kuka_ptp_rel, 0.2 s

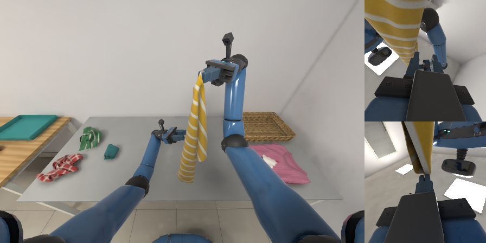R joints 0 62 86 134 -108 158, 454 -60 1514, -73 68 8, -68 -73 0, 2. L joints -6 33 59 123 -109 104, 530 -10 1181, -42 -76 50, 87 -49 0, 30. Torso joints 717. Base. Head 0 42. Camera 114 0 1650, 74 0 -67, 0 -100 0

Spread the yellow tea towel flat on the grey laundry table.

R: PTP_REL {A1 0.02, A2 -0.02, A3 0.09, A4 0.03, A5 0.03, A6 0.04}
R: GRIP(0.4)
L: PTP_REL {A1 0.27, A2 -1.35, A3 3.26, A4 -0.08, A5 1.60, A6 1.35}
L: GRIP(23.7)
